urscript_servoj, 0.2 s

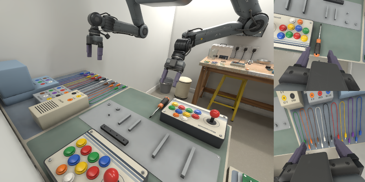R joints -31 -6 8 136 9 -95 -19, 275 -290 205, 17 0 -99, 0 -100 0, 94. L joints -41 36 -54 128 58 -39 5, 158 176 128, 52 0 -85, -1 -100 0, 60. Torso joints 635. Base. Camera 753 401 400, -71 -52 -48, -60 80 4
servoj([-0.5465, -0.1082, 0.1427, 2.3815, 0.1546, -1.6602, -0.3346]) # right
rq_move(0) # right
servoj([-0.7168, 0.6342, -0.9348, 2.2264, 1.0090, -0.6724, 0.0899]) # left
rq_move(93) # left
set_torso([0.635])
set_base([0.000, 0.000, 0.0000])

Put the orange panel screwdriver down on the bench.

servoj([-0.5467, -0.1073, 0.1423, 2.3816, 0.1544, -1.6603, -0.3337]) # right
servoj([-0.7150, 0.6254, -0.9276, 2.2412, 1.0164, -0.7144, 0.0749]) # left
set_base([0.000, 0.000, 0.0002])
